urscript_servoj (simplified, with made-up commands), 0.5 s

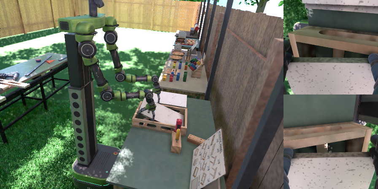R joints -28 13 78 -6 -69 -153, 487 14 912, -32 5 -95, -95 -7 31, 126, tips 0 -75 146, 12 73 146, -12 74 147. L joints 19 7 85 13 -73 158, 488 336 912, -31 -8 -95, 95 -7 -30, 126, tips 0 74 145, 12 -74 146, -12 -74 146. Torso joints 797. Base. Camera 706 -1395 1867, -17 87 -46, 97 22 6
right: servoj([-0.4879, 0.2211, 1.3587, -0.1008, -1.2054, -2.6738])
right: rq_move(0)
right: set_thumb([0.000, -0.075, 0.146])
right: set_index([0.012, 0.073, 0.146])
right: set_middle([-0.012, 0.074, 0.147])
left: servoj([0.3235, 0.1287, 1.4793, 0.2312, -1.2761, 2.7651])
left: rq_move(0)
left: set_thumb([0.000, 0.074, 0.145])
left: set_index([0.012, -0.074, 0.146])
left: set_middle([-0.012, -0.074, 0.146])
set_torso([0.797])
set_base([0.000, 0.000, 0.0000])

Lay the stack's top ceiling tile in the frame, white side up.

right: servoj([-0.5071, 0.1909, 1.4002, -0.1527, -1.1774, -2.5949])
right: set_thumb([0.000, -0.077, 0.145])
right: set_index([0.012, 0.073, 0.147])
right: set_middle([-0.012, 0.070, 0.148])
left: servoj([0.3283, 0.0878, 1.5201, 0.2349, -1.2178, 2.8012])
left: set_thumb([0.000, 0.080, 0.143])
left: set_index([0.012, -0.073, 0.146])
left: set_middle([-0.012, -0.076, 0.145])
set_base([0.000, 0.000, -0.0001])
